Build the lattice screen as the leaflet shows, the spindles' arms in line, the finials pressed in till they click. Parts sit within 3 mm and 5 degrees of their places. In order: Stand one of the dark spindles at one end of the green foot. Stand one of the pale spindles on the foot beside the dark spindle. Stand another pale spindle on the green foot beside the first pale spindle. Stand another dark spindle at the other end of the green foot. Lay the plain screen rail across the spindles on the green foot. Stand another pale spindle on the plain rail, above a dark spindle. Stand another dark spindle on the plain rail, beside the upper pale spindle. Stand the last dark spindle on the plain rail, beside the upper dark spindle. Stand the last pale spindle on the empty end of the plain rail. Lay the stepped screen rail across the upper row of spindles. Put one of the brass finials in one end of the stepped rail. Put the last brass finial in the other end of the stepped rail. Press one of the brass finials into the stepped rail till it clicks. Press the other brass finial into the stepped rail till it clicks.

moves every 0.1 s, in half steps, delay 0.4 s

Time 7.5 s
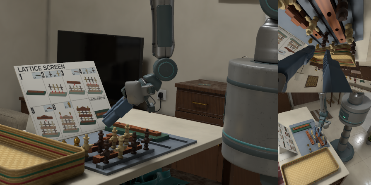C511 R481596609430571492511500401030e527455614

R475542494
R480530497500500500500
R485516499
R494506500
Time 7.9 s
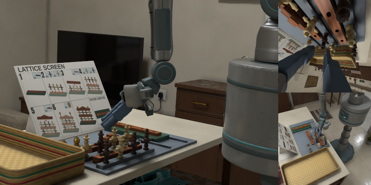C511 R478601609430571492511500401030e523461613

R500500500500500500500
hold
hold
hold
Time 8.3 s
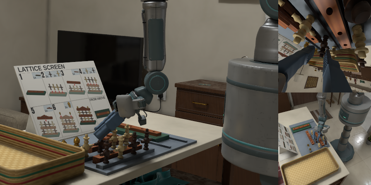C511 R474607608430571492511499401030e521466612

hold
R501496498
R503494497
hold
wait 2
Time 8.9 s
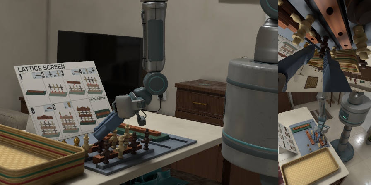C511 R474608609430571492511499401030e521466612

R500498500500500500470
hold
hold
hold
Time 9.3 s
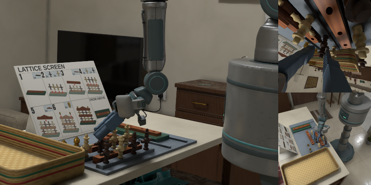C511 R474607608430571492511499401030e521466612

hold
hold
R503490499
R503472497
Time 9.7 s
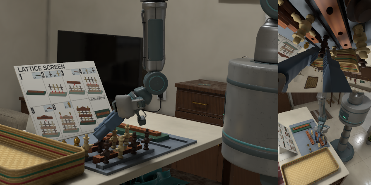C511 R474607609431571492511499401017e521466612

R503448499500504500500
R502422501500516500500
R501410509500530500500
R502420526500536500500
R503442547500538500500
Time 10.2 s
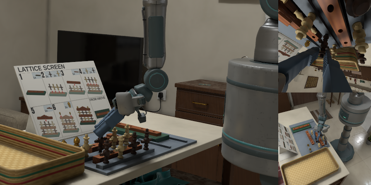C511 R474604608430571492511499401017e522463612

R504462569500538500500
R507476585500538500500
R509484594500538500500
R509486598502540501500
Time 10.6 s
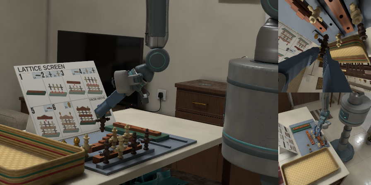C511 R474587613430571507489499401017e524447605

R509488600503540499500
R509490600503540499500
R509490600502540501500
R509490598502538501500
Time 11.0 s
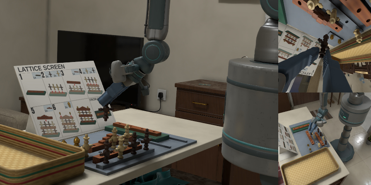C511 R475582631435572525462498407017e528442606

R509490598501538498500
R511488599501540498500
R511488599502540501500
R510492596502538501500
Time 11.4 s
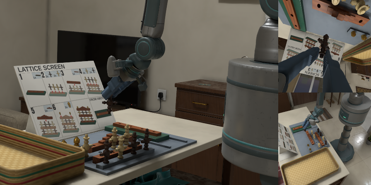C511 R477581653445572543437499422017e531442609

R511498592501538498500
R513506587501540498500
R516518577503540499500
R521534564503538499500
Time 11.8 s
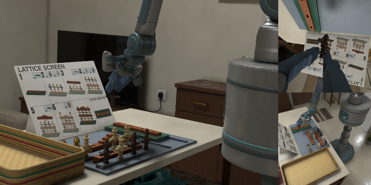C511 R479579674460572557418499443017e532443612

R525558546502536501500
R525570532502532501500
R520562517503522499500
R510542508501512498500
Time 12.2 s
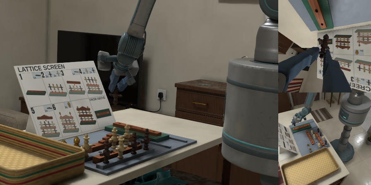C511 R482582692478572566405500469017e531450617

R504520499
hold
hold
hold
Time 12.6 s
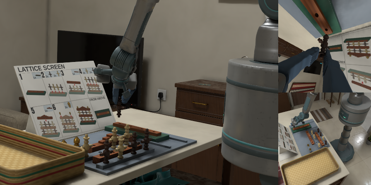C511 R486595699492572569401500488017e528465620

R504504499
R508512501501498503500
R509516499
R505516497
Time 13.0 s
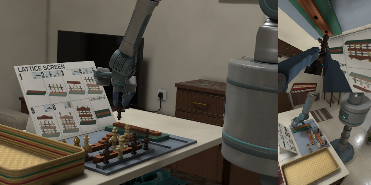C511 R487597699493572569401500489017e527468620

R503516499
R503516499
hold
R501500496
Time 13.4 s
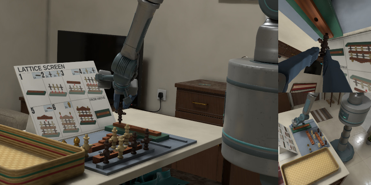C511 R488600699491572569401499488017e527470621

R501498496
hold
R501498496500500500513
hold
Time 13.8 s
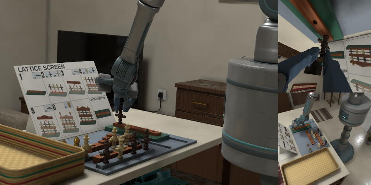C511 R488603700491571569401499489017e527473622

hold
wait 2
R499496497
R497494495500498500500
R498482480500494500500
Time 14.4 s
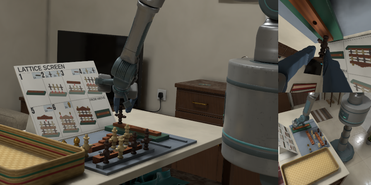C511 R488603699492571570401499488030e527473622

R500470462500488500500
R504470444502476501500
R504478432500468500500
R503488429500464500500
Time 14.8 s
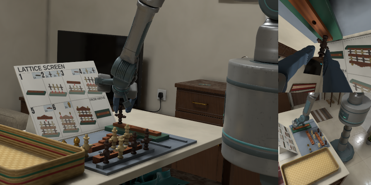C511 R487603699491571569401499487030e527473622

R501494433500462500500
R501500433500462500500
R501500433500462500500
R501500433500462500500
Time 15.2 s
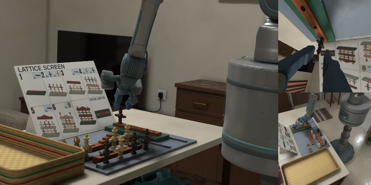C511 R487597685476571566406499466030e528462619

R503500435498462499500
R503500435498462499500
R503500434500462500500
R503502434500460500500
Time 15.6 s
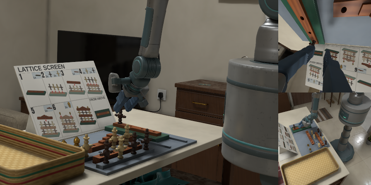C511 R487598673460571558417500444030e529459619

R503502434500460500500
R503500434500462500500
R503500434500462500500
R503500434499462502500
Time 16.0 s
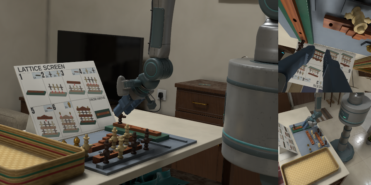C511 R488598659446571545436500423030e531457620

R506502432498462499500
R506500432498462499500
R506500432500462500500
R507500435500462500500
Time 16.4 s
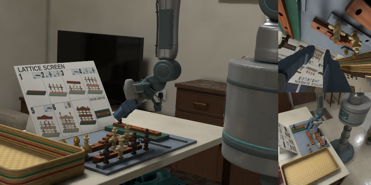C511 R488599645436572528460500408030e533457622

R505502441500466500500
R505500453500474500500
R503500465500482500500
R502498482499490502500
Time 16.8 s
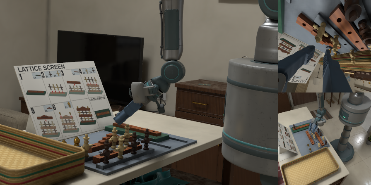C511 R489599631431572509487500401030e534457623

R503498492
hold
hold
R488516498499500497500
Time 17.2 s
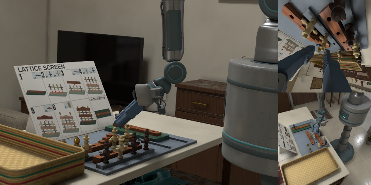C511 R490600622430572497504500400030e534458624

R475534498
R473538499
R479528499
R488512498
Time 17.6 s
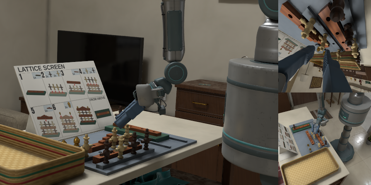C511 R490600622430571496505499400030e535458624

hold
hold
R502496501500498500500
hold
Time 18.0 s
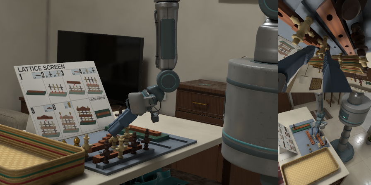C511 R484608622431572496505499400030e531465623

R501498498
hold
hold
hold
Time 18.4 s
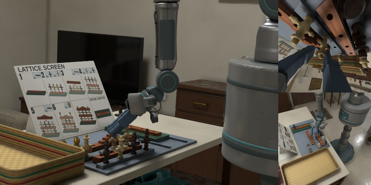C511 R484607622431572495506499400030e530466623

hold
R501498496
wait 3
R501498498500500500470
hold
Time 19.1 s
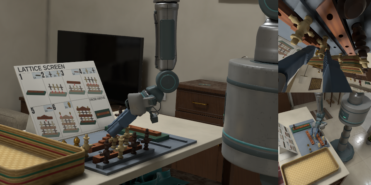C511 R484608622431572495506499400030e530466623

hold
hold
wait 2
R503486499
R503464499
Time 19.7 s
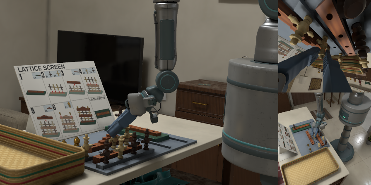C511 R484608622431572495506499400017e530466623

R501442498502508501500
R500424500500522500500
R500420506500534500500
R502430518500538500500
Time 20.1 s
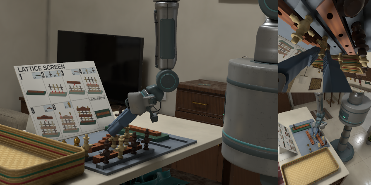C511 R484606622431572495506499400017e531465623

R504448533500538500500
R507464549500538500500
R509474562502538501500
R510480571502538501500
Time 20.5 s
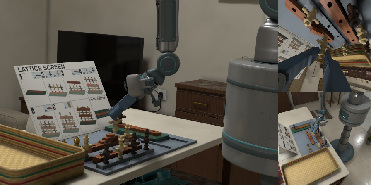C511 R484591623431572508487499401017e531451617

R511486575501538498500
R510488577501538498500
R511490580502538501500
R511490580502538501500
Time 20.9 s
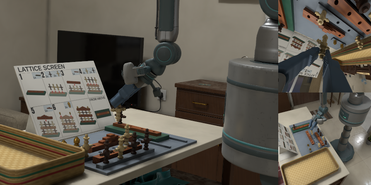C511 R486584635436572527461499408017e533443612

R514490578501538498500
R512490578501538498500
R512492578503538499500
R512494576502538501500
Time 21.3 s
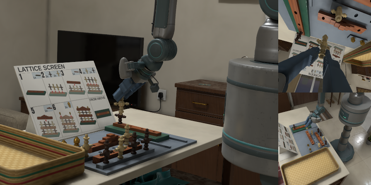C511 R488582652446572543437499423017e534441613

R514498572502540501500
R515504568501540498500
R518516561501538498500
R520528553503538499500
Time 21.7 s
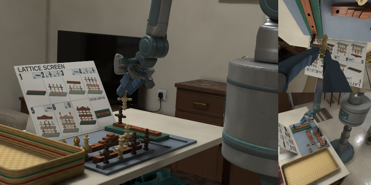C511 R490581669460572556418499443017e535442614

R522542541503536499500
R522556529500536500500
R521558520500530500500
R515550511503520499500
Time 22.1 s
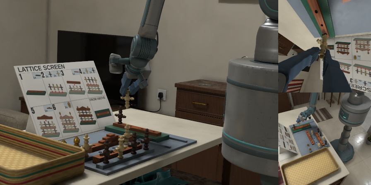C511 R493583684478573565405500469017e534446616

R509532505502510501500
R504514499
R503500497500500500500
hold
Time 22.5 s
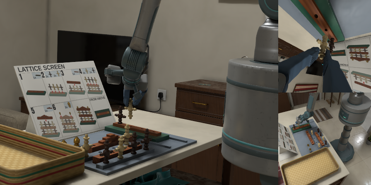C511 R498595690495573569400500492017e529459619

hold
R501500498499500502500
R503506499500498506500
R504510499500498506500
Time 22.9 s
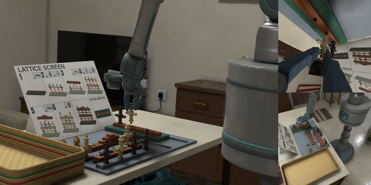C511 R498598691497572569400500495017e528464620

R505514497500498506500
R503516499
R503516499
R501508498
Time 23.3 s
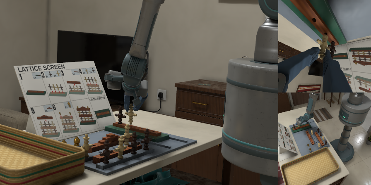C511 R498600691494572569400497494017e528464620

hold
hold
R501498496500500500513
hold
